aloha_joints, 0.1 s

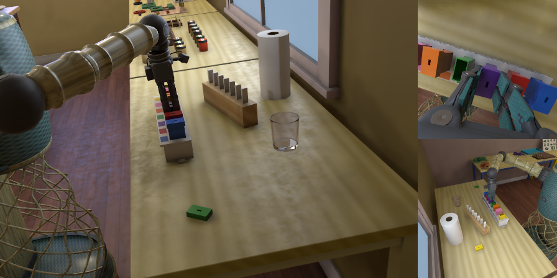R joints 104 52 85 118 101 84 -123, 652 -160 124, 5 12 -99, 15 -98 -12, 30. Torso joints 554. Camera 801 -1384 604, -3 89 -45, 99 -2 -11
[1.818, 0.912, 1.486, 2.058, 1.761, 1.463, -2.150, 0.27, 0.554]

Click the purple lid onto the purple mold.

[1.817, 0.902, 1.485, 2.050, 1.760, 1.461, -2.147, 0.18, 0.554]
